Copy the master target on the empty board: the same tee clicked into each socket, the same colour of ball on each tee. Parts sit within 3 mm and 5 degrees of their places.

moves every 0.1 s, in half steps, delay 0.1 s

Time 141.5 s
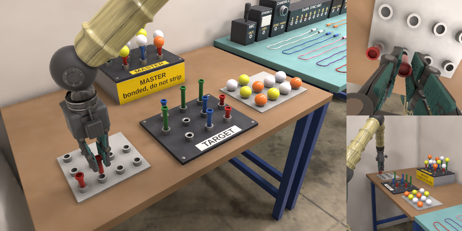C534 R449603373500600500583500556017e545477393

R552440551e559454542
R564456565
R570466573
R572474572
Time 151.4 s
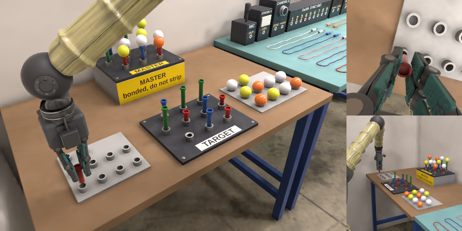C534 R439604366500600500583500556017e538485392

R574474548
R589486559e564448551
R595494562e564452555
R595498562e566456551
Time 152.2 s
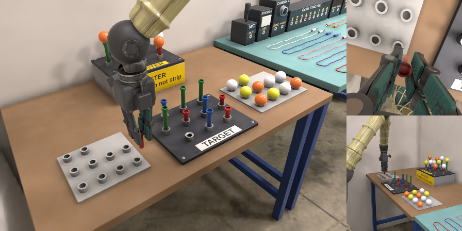C534 R476599390499600500583501556017e565465409

R593498562e571470540
R587500559e566476537
R580504552e558482532
R565508541e545486525
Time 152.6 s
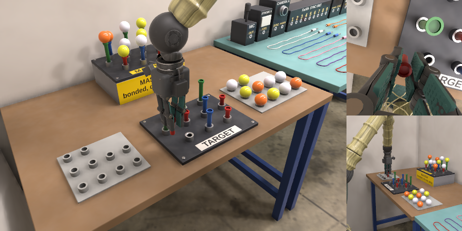C534 R496599402499600500583501556017e580458418

R550510531e530492519
R528512519
R513512511
R504508504
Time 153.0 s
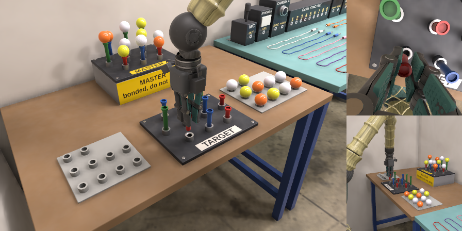C534 R505601408500600500583500556017e588456423

R502502502
R500500500
hold
hold
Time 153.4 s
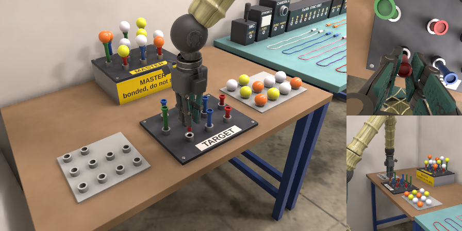C534 R505602408500600500583500556017e587457423

hold
R500498498
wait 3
R500510500
R500522500
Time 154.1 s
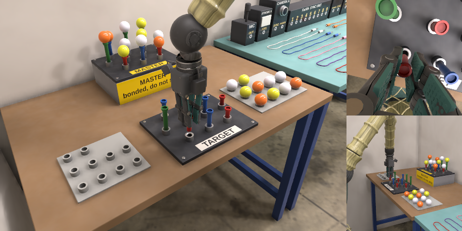C534 R505602408500600500583500556017e587457422

R500532500
R500534500
R500532500
R500530498
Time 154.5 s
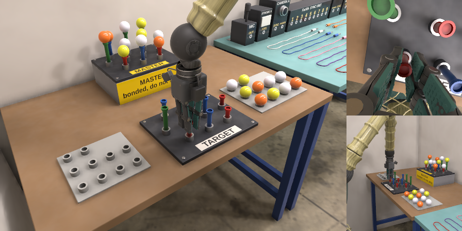C534 R505608408500600500583500556017e583459422

R500524500e486512504
R500522500e489512505
R500520500e490510503
R500514500e494506501
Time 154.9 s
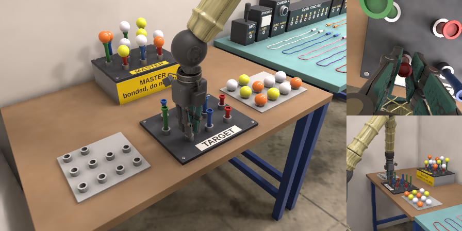C534 R505610408500600500583500556017e581460422

R500506500e498502500
R500498500e504500502
R500496500
hold
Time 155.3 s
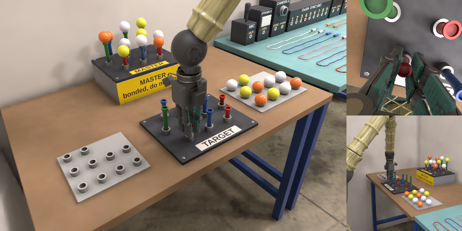C534 R505610408500600500583500556017e582460422

hold
R500498500500500500511
R500500500500500500522
hold
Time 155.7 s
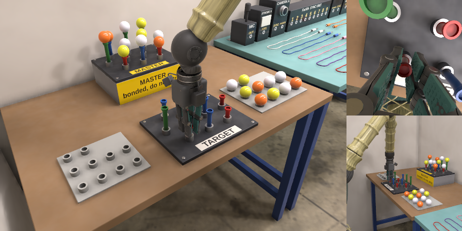C534 R505610408500600500583500556021e582460422

hold
hold
R500498498
R500486498
R500468500500500500515
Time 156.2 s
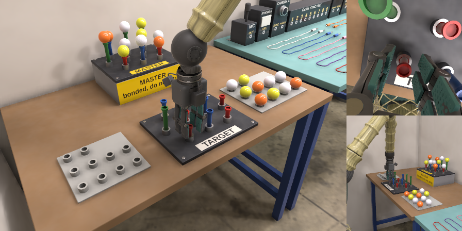C534 R505610408500600500583500556039e582460422

R504446504
R511432513e555474510
R532442535e569478525
R551462559e576486536
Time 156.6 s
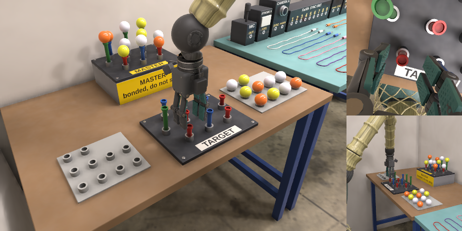C534 R506600409500600500583500556054e590456423

R564484573e575494542
R569496577e573500542
R569504579e569502541
R569508579e567506539
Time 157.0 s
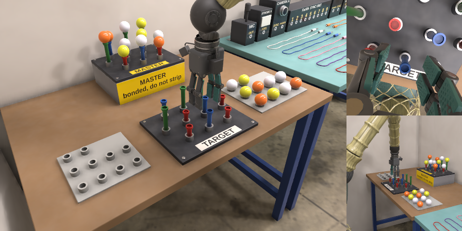C534 R519595424500600500583501556054e607454431

R569508579e568508537
R569508579e568510535
R569508579e568512533
R569510579e568514531
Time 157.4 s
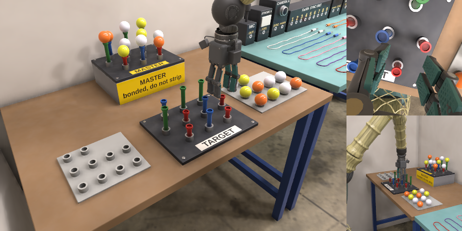C534 R534596440499600499583501556054e622456440

R569510579e568516529
R567512577e565518527
R560516570e555518524
R553520561e543518521
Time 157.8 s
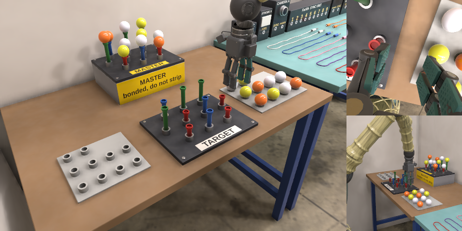C534 R550599457499600499583501556054e638460447

R541524546e526516517
R528526533e511514513
R514522519e499508508
R507516507e494504505
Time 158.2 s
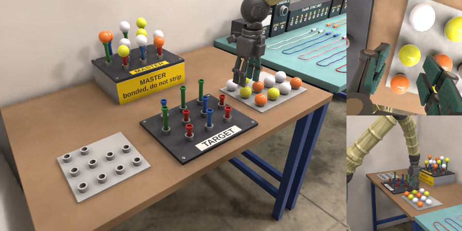C534 R559604467500600499583501556054e646464451

R502508502e494500501
Re496500500
hold
hold
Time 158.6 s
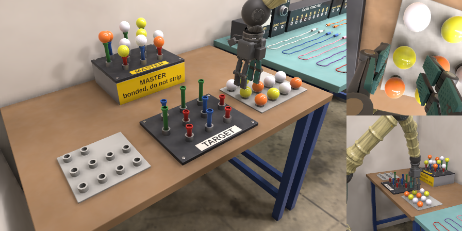C534 R560606468500600500583500556054e645464452

R498514498
R498530498
R500544500
R500546500e473518515
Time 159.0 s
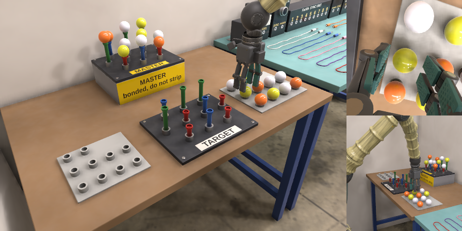C534 R560610468500600500583500556054e643465453

R500534500e479514512
R500520500e487508508
R500508498e494502503
Re498502500
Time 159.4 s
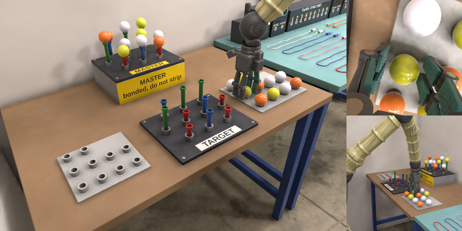C534 R560617468500600500583500556054e638468455

hold
R500500500500500500478
hold
hold
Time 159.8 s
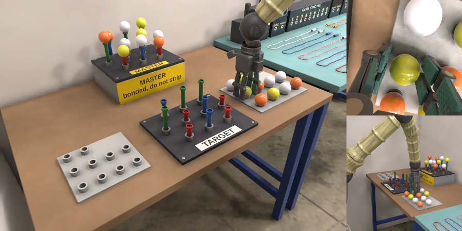C534 R560617468500600500583500556041e638468455

hold
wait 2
R500484498
R498464496
R488438485e526476479
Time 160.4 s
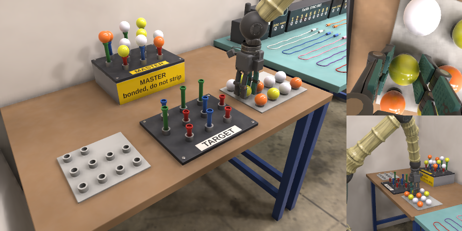C534 R560615468500600500583500556040e638468455

R475424471e521470472
R456430451e494468466
R444446434e468470467
R436464427e448474468
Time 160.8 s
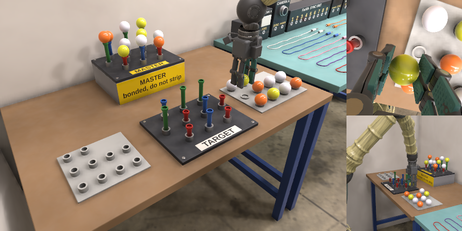C534 R553601461500600500583500556040e641462449

R433476423e440480470
R431486421e434484471
R431488419e432486469
R429488419e430488467
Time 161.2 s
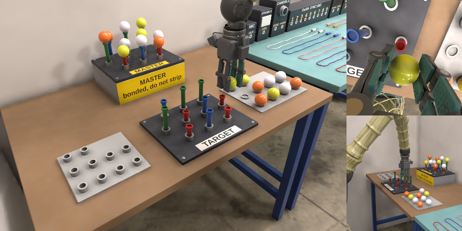C534 R538596444500600500583499556040e628456441

R429488419e432490465
R429488419e434494465
R429490419e434496463
R429494419e432498463
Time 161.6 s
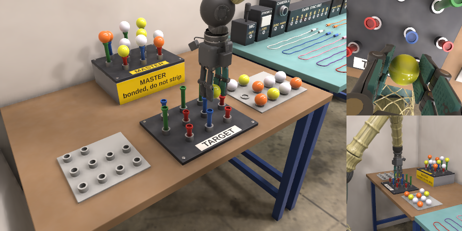C534 R523593427501600500583499556040e612453433

R431502421e430502464
R440518432e428510468
R452534445e433516473
R468542465e444518484
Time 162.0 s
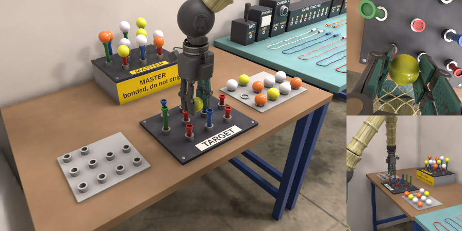C534 R509595412501600500583499556040e596454425

R482542482e457518493
R493532493e474514499
R498522496
hold
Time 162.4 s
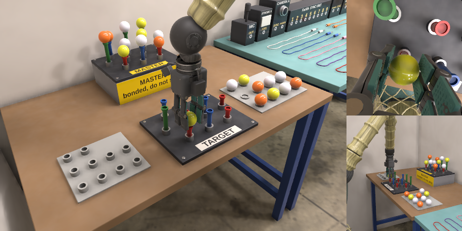C534 R505603408500600500583500556040e587457423

R500502500
hold
hold
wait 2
R500500500500500500514
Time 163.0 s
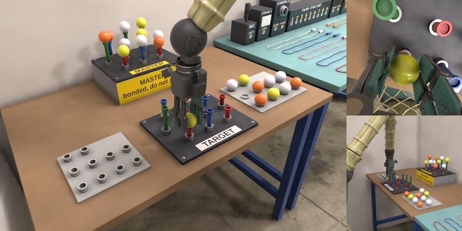C534 R505604408500600500583500556040e586458423

hold
hold
hold
R500492500
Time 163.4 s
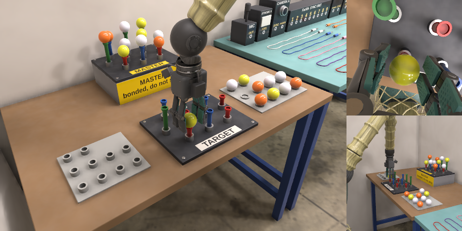C534 R505604408500600500583500556054e586458423

R500476500
R500448500
R502418500e552472500
R507406509e565472507
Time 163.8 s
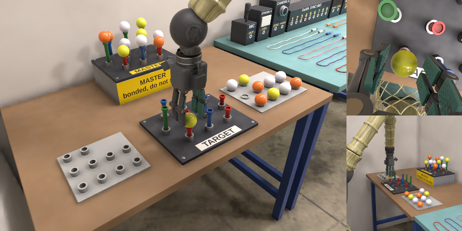C534 R505596409500600500583500556054e589455422

R517412526e570476512
R528436549e571486524
R542468572e567500539
R550500587e561510546
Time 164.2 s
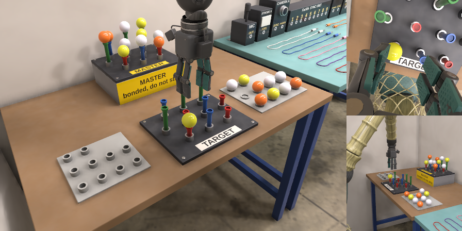C534 R510580416499600500583501556054e604450425

R553520593e551516547
R552530591e545520547
R552532589e543520546
R552534589e543522544
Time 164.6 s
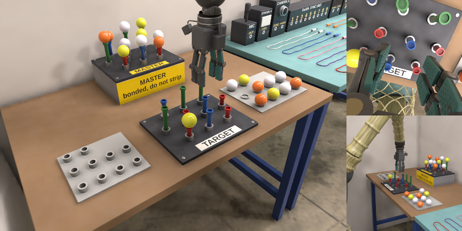C534 R521584435500600499583501556054e617453435

R552534591e543524542
R552534591e543526540
R552532589e542528538
R552532587e542528538
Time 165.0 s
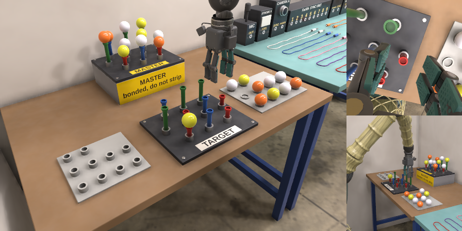C534 R533592455500600499583501556054e627459445

R550534589e540530536
R548534585e536530534
R545532576e532530531
R537530562e525524525
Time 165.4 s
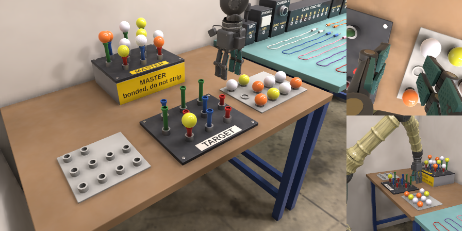C534 R544599473500600499583501556054e637466453

R527528547e514522519
R518524532e506516513
R510518517e499510508
R503510506e496504502
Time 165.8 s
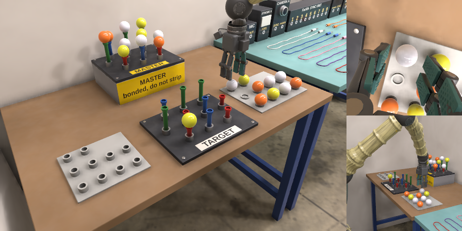C534 R550605482500600499583500556054e641472458

R500504500e496500500
Re498498500
hold
hold
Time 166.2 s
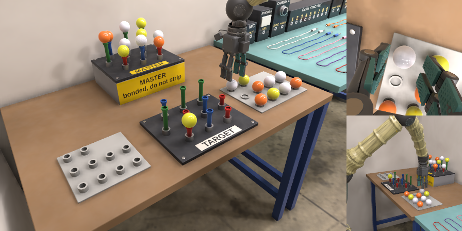C534 R550606483500600500583500556054e641472459

R500516500
R500532500
R500544498
R500546498e477518513
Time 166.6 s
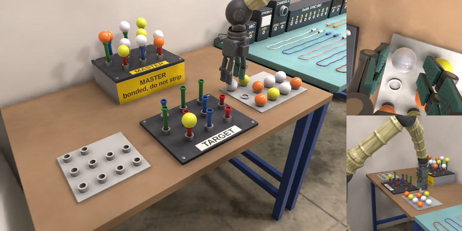C534 R550610483500600500583500556054e639473460

R500536498e485516512
R500522500e491512507
R500508500e496504502
Re498500500
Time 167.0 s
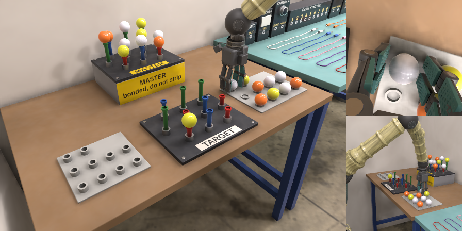C534 R550617483500600500583500556054e635476462

R498498498500500500478
R500500498
hold
hold
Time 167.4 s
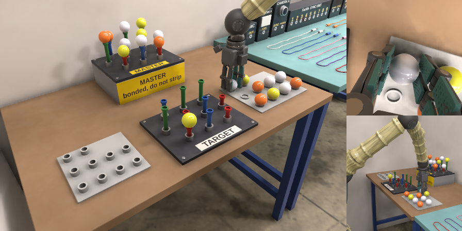C534 R550617483500600500583500556040e635476462

hold
hold
R500484500
R500464498
R498432496e532476482
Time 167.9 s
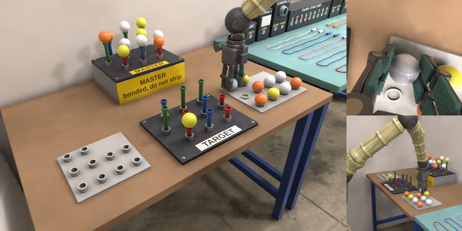C534 R550615483500600499583500556040e635476461

R495410492e540470476
R483404478e527464469
R467412457e502462466
R449436437e474464465
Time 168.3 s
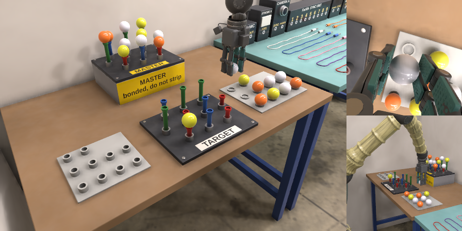C534 R548597480500600500583500556040e642469456

R439460424e454470469
R435478421500500500500e442476470
R433488419e436480471
R432496415e432484471
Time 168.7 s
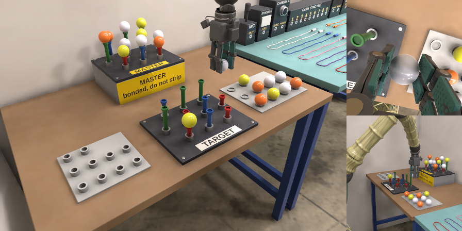C534 R535589464501600500583499556040e633462449

R430498413e428486470
R430498413e428488468
R430500415e430492466
R432508417e428496466
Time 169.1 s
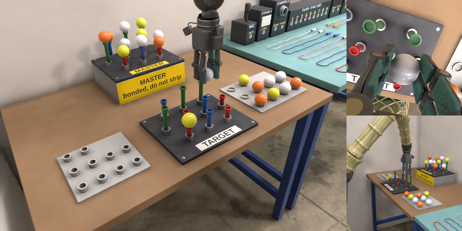C534 R519589446501600500583499556040e617458442

R435518421e426502468
R446536433e427510474
R458550448e432516481
R474552469e447520492
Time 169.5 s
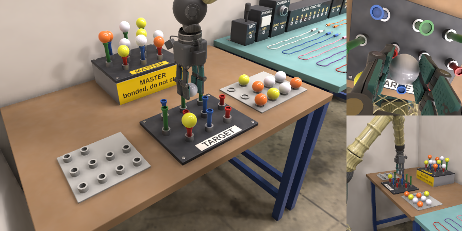C534 R507594430501600500583499556040e601459434

R486548485e462518500
R496536496
R500522500
hold
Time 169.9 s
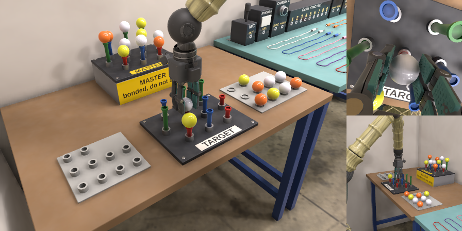C534 R504603427500600500583500556040e591462434

R500502498
hold
R500500500
R500500500500500500514
hold
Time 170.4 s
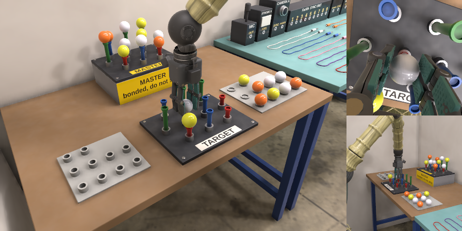C534 R504604427500600500583500556040e591463434

hold
hold
R500498500
R500484500
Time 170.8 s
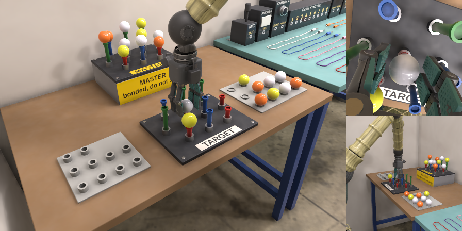C534 R504604427500600500583500556054e591463434

R500466498
R500436498
R504414502e552472496
R517408508e566472501
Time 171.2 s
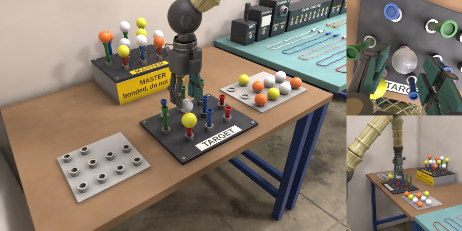C534 R504594427500600500583500556054e595460432

R536422514e573472502
R559452526e578478510
R580484533e580486517
R591514538e575496524
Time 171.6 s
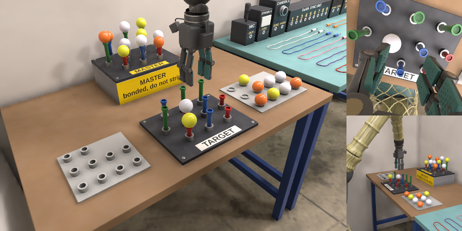C534 R513581431500600500583500556054e610454433

R593530540e569500525
R591538538e565504523
R591538538e563506521
R591538538e562506519
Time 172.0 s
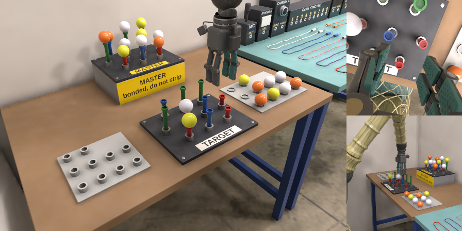C534 R533587439499600500583501556054e626454438

R591538538e562508519
R591538538e562510517
R589538536e558510516
R580538533e550512513
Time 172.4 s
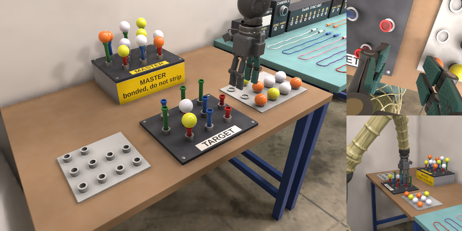C534 R553595447499600499583501556054e641456442

R568536529e540512512
R553534522e527510509
R540528516e515506506
R523522510e502504504
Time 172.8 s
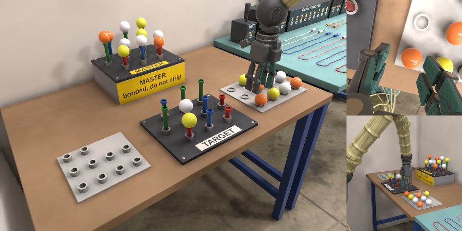C534 R567603453500600499583501556054e651459445

R511514505e494502503
R504508502e494500501
R500502500e496500500
hold
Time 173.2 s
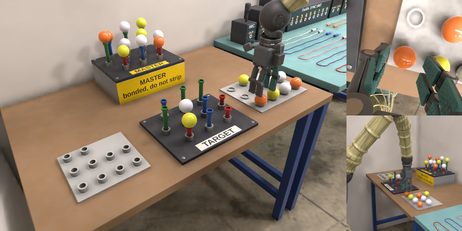C534 R570606454500600500583500556054e651459446

hold
R500514500
R500532500
R500544500
R500546500e462514516
